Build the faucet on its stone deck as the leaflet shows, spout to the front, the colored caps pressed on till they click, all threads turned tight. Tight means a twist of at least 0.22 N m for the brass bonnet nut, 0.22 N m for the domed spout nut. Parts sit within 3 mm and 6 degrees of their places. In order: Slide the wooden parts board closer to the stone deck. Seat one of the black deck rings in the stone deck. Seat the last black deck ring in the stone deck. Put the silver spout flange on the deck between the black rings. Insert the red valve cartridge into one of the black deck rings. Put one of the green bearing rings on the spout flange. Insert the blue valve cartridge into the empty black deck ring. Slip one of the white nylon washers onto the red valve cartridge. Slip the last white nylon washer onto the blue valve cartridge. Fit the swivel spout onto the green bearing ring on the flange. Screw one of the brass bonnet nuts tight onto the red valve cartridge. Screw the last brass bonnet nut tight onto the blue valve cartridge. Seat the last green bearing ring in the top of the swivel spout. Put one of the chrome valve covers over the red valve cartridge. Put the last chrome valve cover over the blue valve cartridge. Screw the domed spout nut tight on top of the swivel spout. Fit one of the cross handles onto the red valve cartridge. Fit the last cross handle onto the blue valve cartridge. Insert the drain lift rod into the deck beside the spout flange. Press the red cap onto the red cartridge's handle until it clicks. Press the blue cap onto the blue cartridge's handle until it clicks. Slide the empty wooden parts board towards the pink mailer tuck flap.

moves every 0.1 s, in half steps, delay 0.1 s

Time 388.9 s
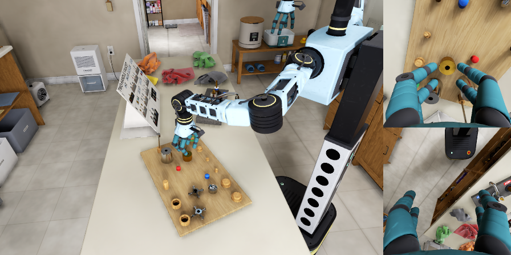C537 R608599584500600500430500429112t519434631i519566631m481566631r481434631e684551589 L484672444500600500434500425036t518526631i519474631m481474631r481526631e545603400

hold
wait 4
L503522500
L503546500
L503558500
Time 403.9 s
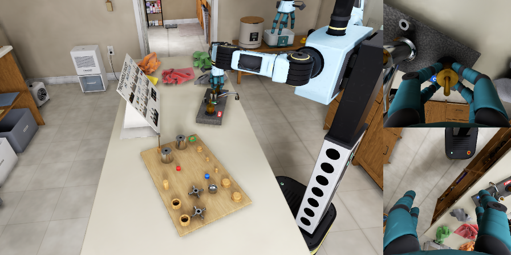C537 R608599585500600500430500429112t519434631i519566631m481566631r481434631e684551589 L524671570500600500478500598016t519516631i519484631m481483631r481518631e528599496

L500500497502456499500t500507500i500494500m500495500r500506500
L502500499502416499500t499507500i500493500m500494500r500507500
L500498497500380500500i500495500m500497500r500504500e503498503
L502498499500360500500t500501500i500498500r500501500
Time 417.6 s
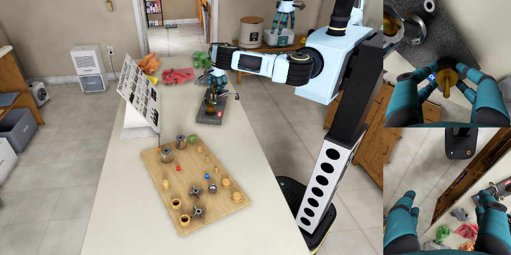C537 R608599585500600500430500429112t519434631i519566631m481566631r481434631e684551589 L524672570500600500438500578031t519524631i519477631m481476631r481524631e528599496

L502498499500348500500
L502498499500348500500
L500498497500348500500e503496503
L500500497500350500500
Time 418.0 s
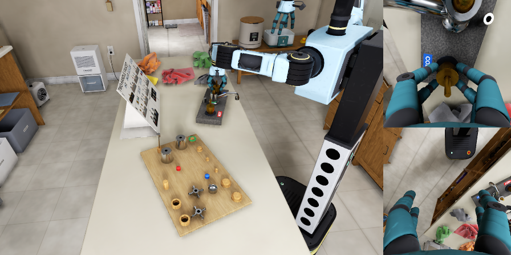C537 R608599585500600500430500429112t519434631i519566631m481566631r481434631e684551590 L524672571500600500400500497031t519524631i519477631m481476631r481524631e529598496

L500498497500350500500
L502498496500350500500e503492503
L500498497500348500500
L500498497501348502500
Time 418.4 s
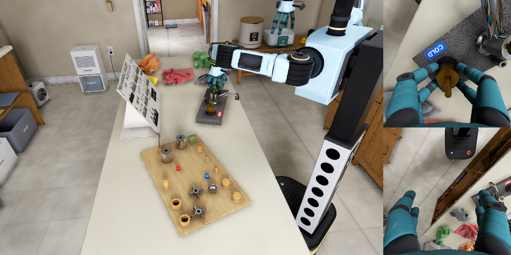C537 R608599585500600500430500429112t519434631i519566631m481566631r481434631e684551589 L524672570500600500434500425031t519524631i519477631m481476631r481524631e529598496

L500500497501348502500
L502498499501350502500e501494504
L500498497502350499500
L500498497502350499500
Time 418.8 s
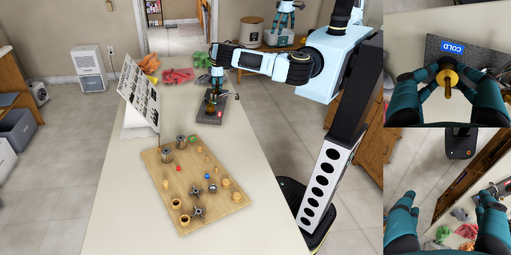C537 R608599585500600500430500429112t519434631i519566631m481566631r481434631e684551590 L524672570500600500510500400031t519524631i519477631m481476631r481524631e529597496

L500500497502348499500e501494504
L502500496500348500500
L502498496500348500500
Re497500503 L503498497500350500500e505492506
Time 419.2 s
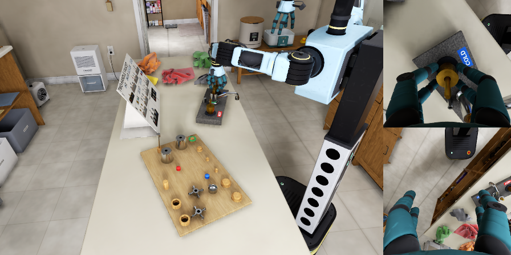C537 R608599585500600500430500429112t519434631i519566631m481566631r481434631e684551590 L524672570500600500573500432031t519524631i519477631m481476631r481524631e529596497

L500498497500350500500
L500498497501350502500
L500498497501348502500e505490509
L500498497500348500500
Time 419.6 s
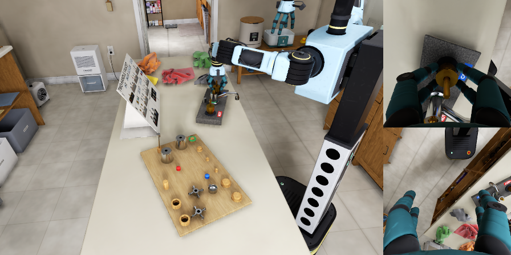C537 R608599585500600500430500429112t519434631i519566631m481566631r481434631e684551590 L524672570500600500600500507031t519524631i519477631m481476631r481524631e529594497

L500500497500348500500t500495500i500504500m500505500r500496500
L500498497500348500500e508488509
L500498497500374500500i500504500m500505500r500496500
Lt500496500i500504500m500504500r500496500
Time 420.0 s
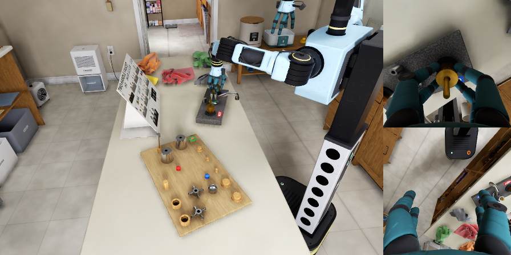C537 R608599585500600500430500429112t519434631i519566631m481566631r481434631e684551590 L524672570500600500562500578025t519520631i519479631m481479631r481521631e530593498

L502498499500468500500t500496499i500506499m500507498r500494499
L502500499500504500500t500486495i500520492m500521491r500480492
L502500499500540500500t500478489i500532483m500533481r500469483
L502498499501582502500t500479489i500533481m500534480r500468482
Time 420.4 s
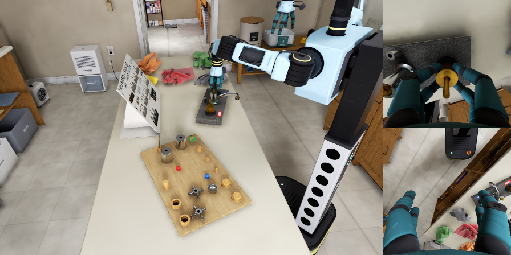C537 R608599585500600500430500429112t519434631i519566631m481566631r481434631e684551590 L524672570500600500534500594018t519517630i519483631m481483631r481517630e530592498

L500498497501616502500t500486493i500525487m500526487r500477488
L500496497500636500500t499488495i500522489m500523489r500479490e499508498
L500496497500644500500t499486494i500526486m500527486r500475487
L502498499500648500500t499482491i500531482m500531482r500470483
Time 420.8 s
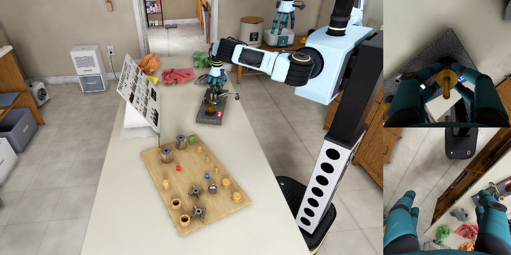C537 R608599585500600500430500429112t519434631i519566631m481566631r481434631e684551590 L524673570500600500582500557015t519515629i519484630m481484630r481516630e530593497

L502498499502648499500t499480490i500533480m500533480r500468481
L502496499500648500500e500510500
L502496499500648500500
L502496499500648500500t499481491i500532481
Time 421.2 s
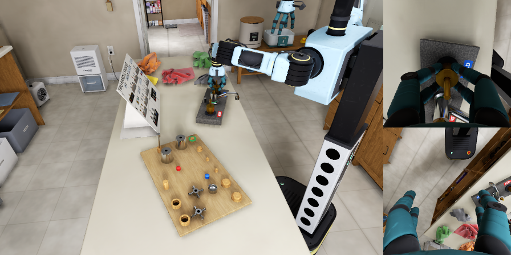C537 R608599584500600500430500429112t519434631i519566631m481566631r481434631e684551590 L524673570500600500598500480014t519514629i519484630m481485630r481516630e529595497

L502496499500650500500e499508498
L502496499500650500500
L502496499500648500500e501504504
L502496499500648500500m500532481
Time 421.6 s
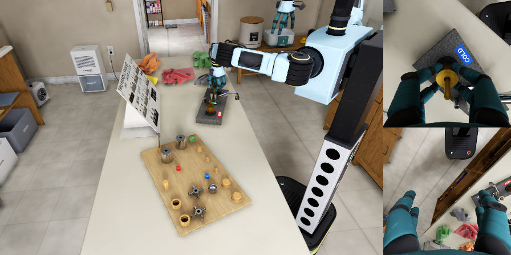C537 R608599584500600500430500429112t519434631i519566631m481566631r481434631e684551590 L524673570500600500561500421014t520514629i519484630m481485630r481516630e529596497

L502496499500648500500
L502496499500648500500e501506504
L502496499500648500500
L502496499500648500500
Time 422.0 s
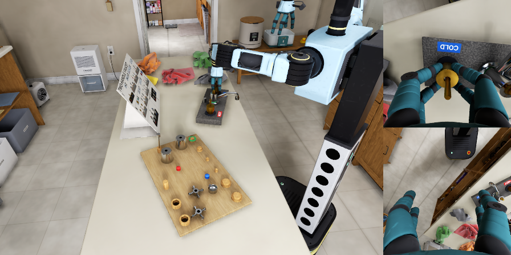C537 R608599585500600500430500429112t519434631i519566631m481566631r481434631e684551590 L524673570500600500476500403014t520514629i519484630m481485630r481516630e529597496

L502496499500650500500e501506502
L502498499500650500500
L502496499500648500500
L502496499500648500500e502504506
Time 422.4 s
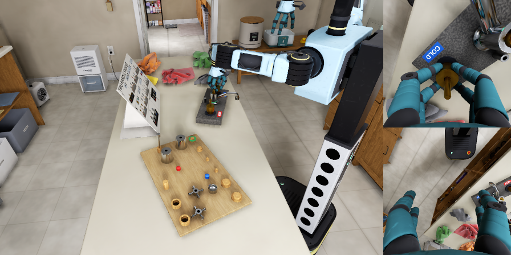C537 R608599584500600500430500429112t519434631i519566631m481566631r481434631e684551590 L524673570500600500413500451014t520514629i519484630m481485630r481516630e528598496

L502496499498648501500
L502496499498648501500
L502496499500648500500e503504503
L502496499500648500500t498482492i501531482m501531482r501469482
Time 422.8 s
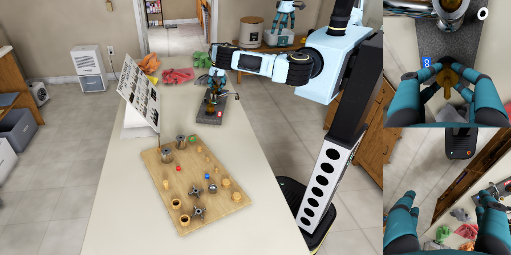C537 R608599584500600500430500429112t519434631i519566631m481566631r481434631e684551590 L524673570500600500404500529014t520514629i519484630m481485630r481516630e528599496

L502496499500648500500t499491497i501517493m501517493r501483493
L502498499501650502500t501500500i500501500m500501500r500501500e501500502
L502498499500624500500t500502500i500498500m500498500r500502500
L502498499500582500500t500504500i500496500m500496500r500504500
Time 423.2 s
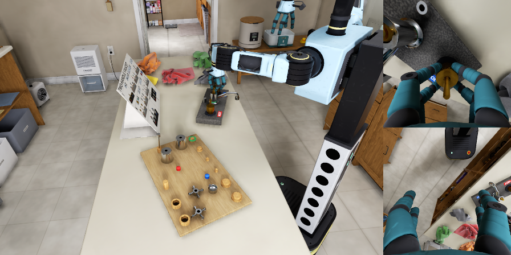C537 R608599584500600500430500429112t519434631i519566631m481566631r481434631e684551590 L524673570500600500454500589017t520516630i519483630m481483631r481517630e528600496

L502498499500540500500
hold
Li500500499
Li500501499m500500499
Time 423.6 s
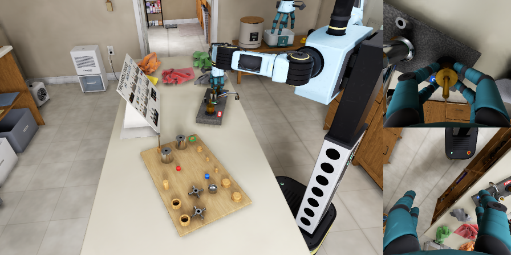C537 R608599585500600500430500429112t519434631i519566631m481566631r481434631e684551590 L524673571500600500479500598024t520519630i519479631m481480631r481520630e528599496

L500498497500492500500
L500498497500456500500
L500498497500412500500
L500500497500378500500i500501500
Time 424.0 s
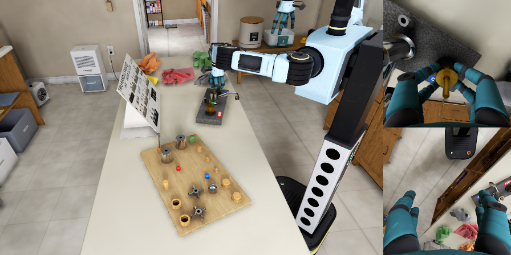C537 R608599585500600500430500429112t519434631i519566631m481566631r481434631e684551590 L524672571500600500468500595024t520519630i519479630m481480630r481521630e528599496

L502500496500360500500e502496506
L502500496500356500500
L502498499500354500500
L502498499500352500500t500501500i500499500m500499500
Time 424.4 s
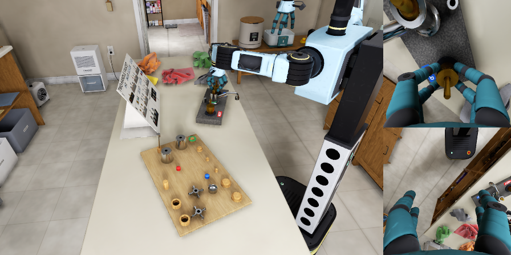C537 R608599585500600500430500429112t519434631i519566631m481566631r481434631e684551590 L524673570500600500413500549023t520519630i519480630m481480630r481521630e528599496

L502498499500352500500e504494505
L500498497500352500500
L500498497500352500500
L500498497500352500500
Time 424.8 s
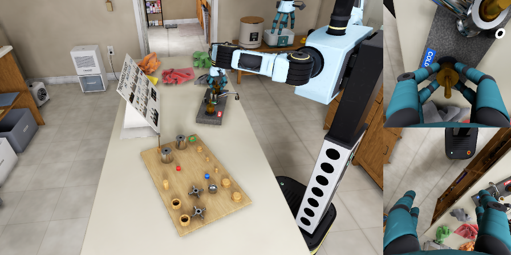C537 R608599585500600500430500429112t519434631i519566631m481566631r481434631e684551590 L524673571500600500402500481025t520521630i519479630m481479630r481521630e529598496

L500498497500354500500t499501501i500499501m500499501r500501501e503494503
L500500497500354500500r500502501
L502498499500354500500t499501501i500499501m500499501
L503500497500352500500t500501500i500499500m500499500e503496503
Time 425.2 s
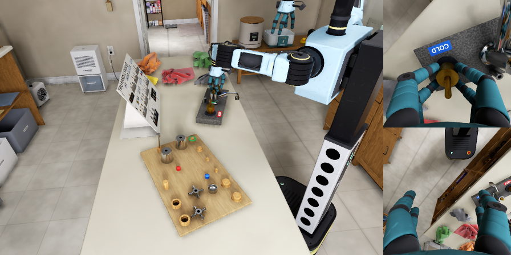C537 R608599585500600500430500429112t519434631i519566631m481566631r481434631e684551590 L524673571500600500446500416027t519521630i519478630m481478630r481522631e529598496

L503498497500352500500t500502500i500499500m500499500r500501500
L502498496500352500500r500501500
L500498497501352502500e501494504
L500498497501352502500
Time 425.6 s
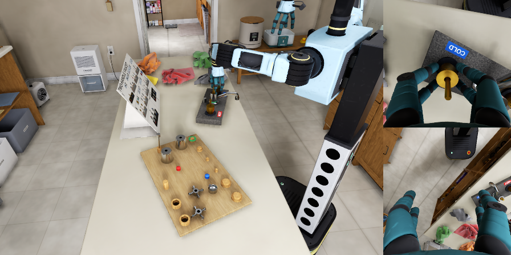C537 R608599585500600500430500429112t519434631i519566631m481566631r481434631e684551590 L525673571500600500523500403030t519523631i519477631m481477631r481523631e529597497

Re497500503 L500500497501354502500e504490505
L500500497500354500500
L500498497502354499500
L500498497500352500500e505494506
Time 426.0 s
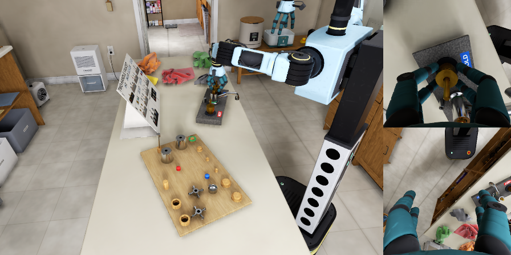C537 R608599585500600500430500429112t519434631i519566631m481566631r481434631e684551590 L524673570500600500586500448030t519523631i519477631m481477631r481523631e529596497

Re499494496 L500498497500352500500t500496500i500504500m500504500r500495500
L502498499500352500500
L500498497501360502500t500496500
L500498497501398502500t500496500i500504500m500499500r500495500
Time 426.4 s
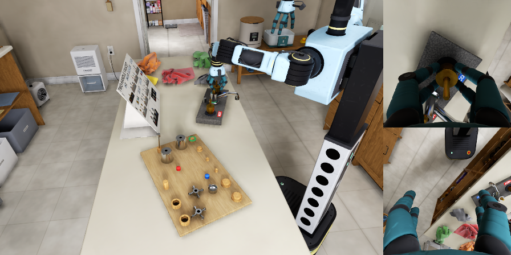C537 R608599585500600500430500429112t519434631i519566631m481566631r481434631e684551589 L524673571500600500594500535024t519520631i519480631m481479631r481519631e530594498

L500498497500446500500t500496500i500501500r500500501
L500500497500488500500t500498500i500504499m500505499r500495499
L500500497500520500500t500490496i500518493m500520493r500481492
L500500497500562500500t500481490i500532483m500533484r500468482e503502503
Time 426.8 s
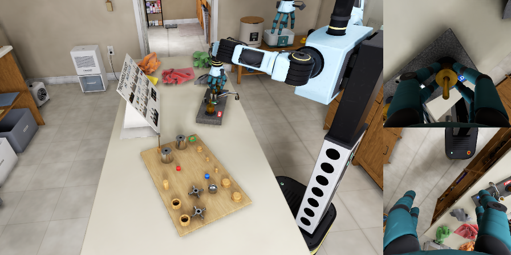C537 R608599585500600500430500429112t519434631i519566631m481566631r481434631e684550589 L524673571500600500577500563021t519518631i519481631m481479631r481518632e530594498

L500498497500600500500t500477488i500536479m500536480r500464477
L502498499500628500500t499479489m500533481
L502498499500642500500i500533480
L502498499502646499500t498481490e500510500
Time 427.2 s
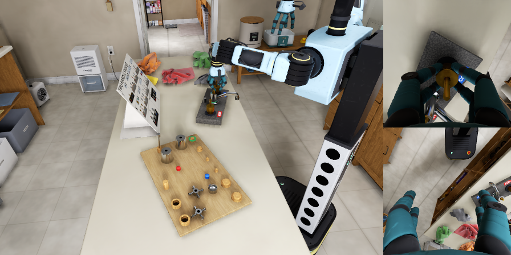C537 R608599585500600500430500429112t519434631i519566631m481566631r481434631e684551589 L524673570500600499597500525013t520514629i519485630m481484630r481515630e529594497

L502498499502648499500
L502498499502648499500
L502498499500650500500e500506500
L502498499500650500500
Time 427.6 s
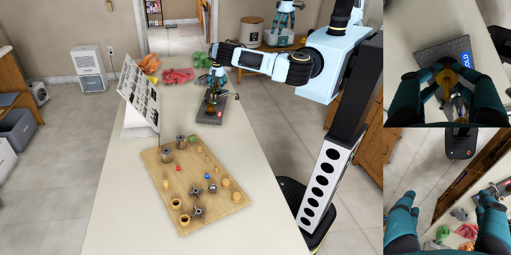C537 R608599584500600500430500429112t519434631i519566631m481566631r481434631e684551589 L524673570500600500580500440014t520515629i519485630m481484630r481515630e529596497

L502498499500650500500
L502498499500648500500e500508500
L502498499500648500500
L502498499500648500500
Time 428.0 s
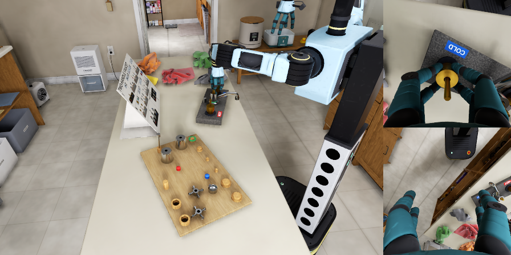C537 R608599584500600500430500429112t519434631i519566631m481566631r481434631e684551589 L524673570500600500511500401014t520515629i519485630m481484630r481515630e529597496

L502498499499650498500e503508503
L502498499499650498500
L502498499500650500500
L502498499500648500500e503502503
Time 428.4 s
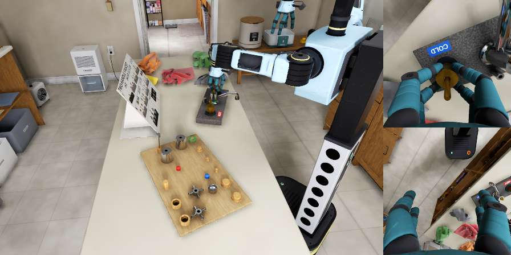C537 R608599584500600500430500429112t519434631i519566631m481566631r481434631e684551589 L524673570500600500444500417014t520515629i519485630m481484630r481515630e528598496

L502498499500648500500
L502498499498648501500
L502498499498646501500
L502498499500628500500e503504503
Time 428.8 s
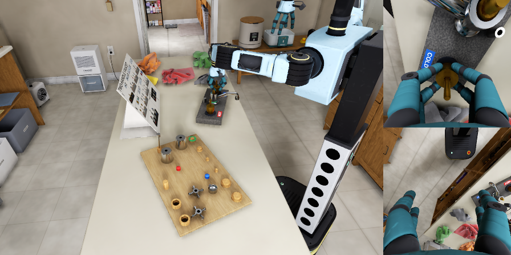C537 R608599584500600500430500429112t519434631i519566631m481566631r481434631e684551589 L524673570500600500400500493014t520515629i519485630m481484630r481515630e528599496

L502498499500606500500
L502496499501588502500
L502496499501578502500
L502496499501556502500
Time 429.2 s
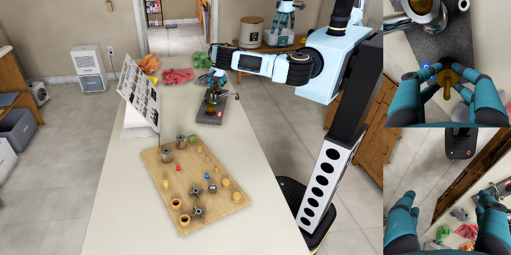C537 R608599584500600500430500429112t519434631i519566631m481566631r481434631e684551589 L524673570501600500411500545014t520515629i519485630m481485630r481515630e528599496

hold
hold
hold
hold
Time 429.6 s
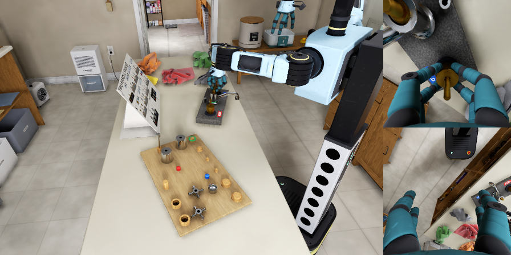C537 R608599584500600500430500429112t519434631i519566631m481566631r481434631e684551589 L524673570500600500424500565014t520514629i519485630m481485630r481515630e528600495

hold
L502496499500522500500
L502496499498544501500
L502496499498562501500e505496506
L502496499500566500500
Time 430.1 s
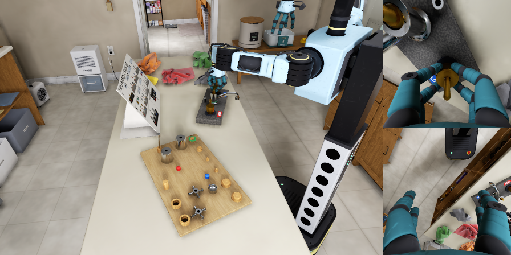C537 R608599584500600500430500429112t519434631i519566631m481566631r481434631e684551589 L524673570500600500429500571013t520514629i519485630m481485630r481515630e528600496

L502496499500550500500t498482491i501533479m501530481r501465478
Lt498482492i501534479m501530482r501465478
L502496499501514502500
Lt497483492i501534479m501529482r501465477
